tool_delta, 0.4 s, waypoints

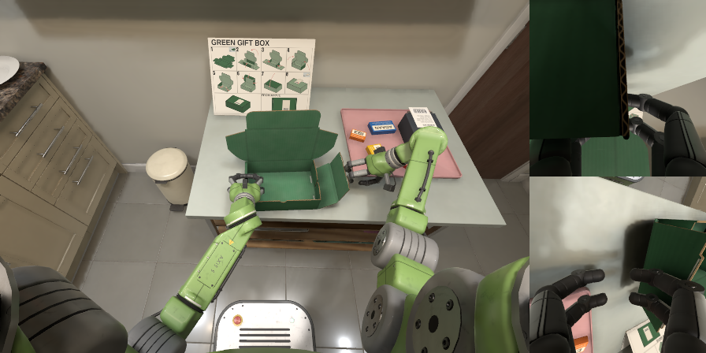R 301 697 444, -46 88 14, -89 -45 -11, 30, tips 19 -23 130, 18 23 131, -18 23 131, -18 -23 130. L -64 703 440, -4 55 83, -100 -5 -1, 5, tips 18 10 130, 18 -11 128, -18 -7 129, -18 4 129. Base. Head 0 57. Camera 764, 0 84 54, 100 0 0

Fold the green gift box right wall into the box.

R489536519497500500500i500499500m500500500r500500500 L512501508500502500495t500484489i500516489m500526483r500477483 B500500500
